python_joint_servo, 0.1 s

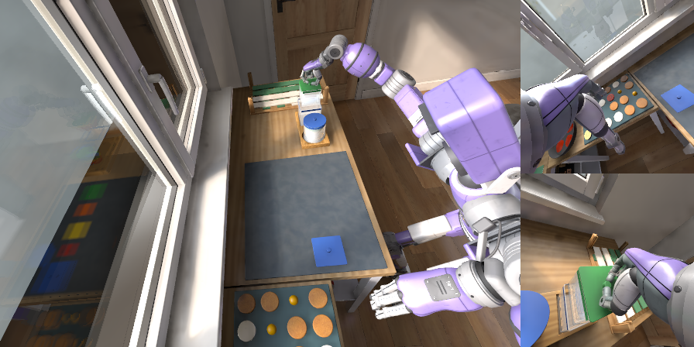R joints 155 91 -90 71 -112 80 -164, 429 -692 220, 3 -2 -100, 76 -65 4, 4, tips 17 33 106, 19 59 108, 7 45 63, -10 44 56. L joints 156 71 -66 120 97 -106 50, 407 271 338, 0 0 -100, -100 0 0, 96, tips 15 12 123, 21 -106 124, 4 -106 125, -13 -107 122. Torso joints 283. Base. Camera 626 380 915, 8 -63 -77, -99 5 -13
right.servo_j([2.707, 1.596, -1.567, 1.246, -1.960, 1.404, -2.862])
right.gripper.move(0.004)
right.move_thumb(0.017, 0.033, 0.106)
right.move_index(0.019, 0.059, 0.108)
right.move_middle(0.007, 0.045, 0.063)
right.move_ring(-0.010, 0.044, 0.056)
left.servo_j([2.728, 1.236, -1.160, 2.097, 1.700, -1.857, 0.874])
left.gripper.move(0.096)
left.move_thumb(0.015, 0.012, 0.123)
left.move_index(0.021, -0.106, 0.124)
left.move_middle(0.004, -0.106, 0.125)
left.move_ring(-0.013, -0.107, 0.122)
torso.move(0.283)
base.move(0.000, 0.000, 0.000)

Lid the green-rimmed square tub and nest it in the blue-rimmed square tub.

right.servo_j([2.689, 1.613, -1.575, 1.272, -1.958, 1.384, -2.839])
right.gripper.move(0.000)
right.move_thumb(0.018, 0.041, 0.103)
right.move_index(0.020, 0.050, 0.103)
right.move_ring(-0.010, 0.044, 0.055)
left.servo_j([2.727, 1.237, -1.160, 2.097, 1.700, -1.857, 0.874])
